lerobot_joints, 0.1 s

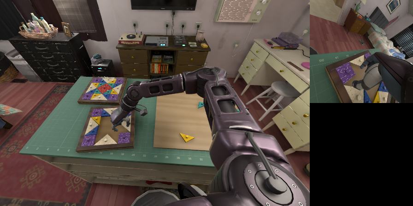R joints 81 42 -98 102 104 -46 -40, 444 -38 930, 0 0 -100, 0 100 0, 25, tips 12 14 105, 13 66 105, 5 36 62, -8 34 55, -18 33 50. Torso joints 698. Base. Head -28 48. Camera 116 -33 1419, 59 -32 -74, -47 -88 0
{"j1.pos": 81.3, "j2.pos": 42.1, "j3.pos": -98.5, "j4.pos": 102.3, "j5.pos": 103.8, "j6.pos": -46.3, "j7.pos": -40.0, "grip.pos": 31, "thumb_x.pos": 12.4, "thumb_y.pos": 13.6, "thumb_z.pos": 104.6, "index_x.pos": 12.6, "index_y.pos": 65.5, "index_z.pos": 105.4, "middle_x.pos": 5.5, "middle_y.pos": 36.3, "middle_z.pos": 62.5, "ring_x.pos": -8.3, "ring_y.pos": 33.9, "ring_z.pos": 55.2, "little_x.pos": -18.2, "little_y.pos": 32.9, "little_z.pos": 49.8, "t1.pos": 698.0, "forward.pos": 0.0, "left.pos": 0.0, "turn_left.pos": 0.0, "pan.pos": -27.9, "tilt.pos": 47.9}

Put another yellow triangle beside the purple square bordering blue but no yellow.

{"j1.pos": 80.3, "j2.pos": 50.1, "j3.pos": -97.3, "j4.pos": 105.8, "j5.pos": 110.7, "j6.pos": -53.2, "j7.pos": -55.8, "grip.pos": 31, "thumb_x.pos": 12.4, "thumb_y.pos": 13.2, "thumb_z.pos": 104.6, "index_x.pos": 12.4, "index_y.pos": 66.1, "index_z.pos": 105.0, "middle_x.pos": 5.5, "middle_y.pos": 36.3, "middle_z.pos": 62.6, "ring_x.pos": -8.3, "ring_y.pos": 34.0, "ring_z.pos": 54.6, "little_x.pos": -18.0, "little_y.pos": 33.0, "little_z.pos": 49.2, "t1.pos": 696.3, "forward.pos": -0.1, "left.pos": -0.1, "turn_left.pos": 0.0, "pan.pos": -27.9, "tilt.pos": 47.9}
